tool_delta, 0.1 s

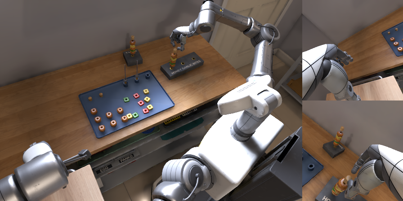R 185 774 930, -9 99 -8, -65 0 76, 8, tips 17 33 122, 18 68 124, 7 46 80, -11 43 72. L -239 643 223, 0 100 0, 69 0 -72, 104, tips 9 10 133, 25 -112 135, 6 -113 135, -11 -113 131. Camera 967, 5 80 59, 100 -6 0

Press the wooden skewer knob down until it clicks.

R500500502500500500493t501505500i501495500m500500500r500500500 L500500500500500500500
